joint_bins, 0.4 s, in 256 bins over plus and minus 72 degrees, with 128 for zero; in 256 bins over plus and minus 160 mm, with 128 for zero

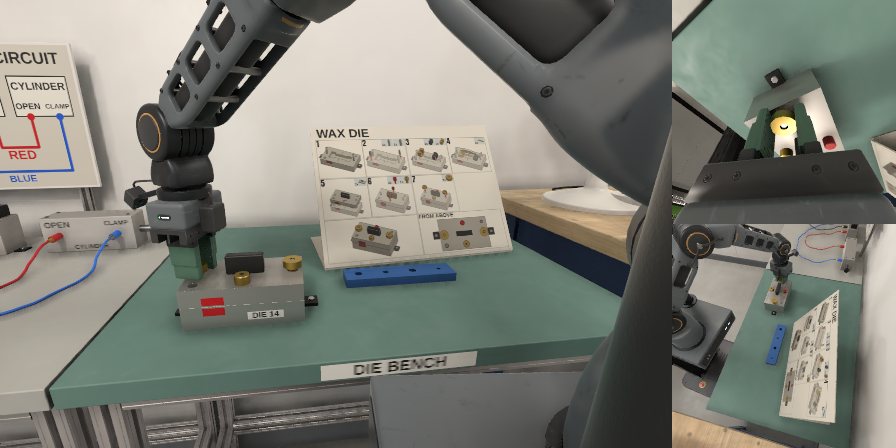R joints -56 39 85 0 56 158, 357 432 76, 0 0 -100, 98 -21 0, 27. Torso joints 455. Base. Camera -90 234 276, 95 -2 -30, -2 -100 -1

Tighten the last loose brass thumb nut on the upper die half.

128 128 128 128 128 141 114 128 128 128 128
